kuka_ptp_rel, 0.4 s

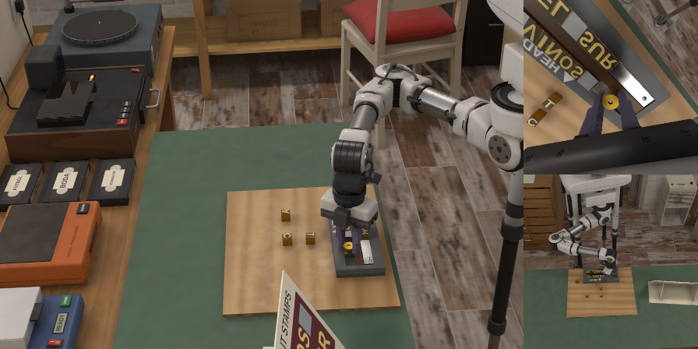R joints 73 88 -87 133 -90 93 -165, 591 -45 47, 0 0 -100, -70 71 0, 24. Torso joints 629. Base. Camera 1080 1266 1150, -19 -81 -55, -96 26 -5

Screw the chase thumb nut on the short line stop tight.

PTP_REL {A1 -0.08, A2 0.04, A3 -0.07, A4 -0.18, A5 0.12, A6 0.00, A7 1.83}
GRIP(13.0)
